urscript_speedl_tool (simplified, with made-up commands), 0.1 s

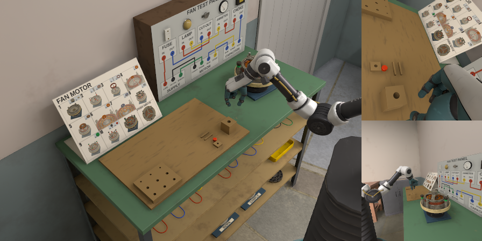R 181 967 1167, -3 100 -2, -100 -3 -7, 14, tips 15 26 125, 15 67 125, 7 44 74, -10 41 66, -21 39 60. Base. Camera 1098, -3 67 74, 100 4 0

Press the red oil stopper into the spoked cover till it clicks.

speedl(in_tool([0.102, 0.128, 0.082, -0.03, 0.02, -0.66]), a=5)
rq_move(218)
set_thumb([0.000, 0.000, 0.000])
set_index([0.000, 0.000, 0.000])
set_middle([0.000, 0.000, 0.000])
set_ring([0.000, 0.000, 0.000])
set_little([0.000, 0.000, 0.000])
set_base([0.000, 0.000, 0.00])
